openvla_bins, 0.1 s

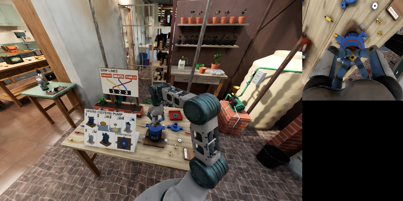R 34 150 752, 0 81 58, -31 55 -77, 18, tips 0 -18 156, 18 0 154, 0 19 157, -19 0 156. Base. Camera 783, 0 -81 -58

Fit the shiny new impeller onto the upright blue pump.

128 129 129 128 128 128 5 128 128 128 128 128 128 128 128 128 128 128 128 128 128 128
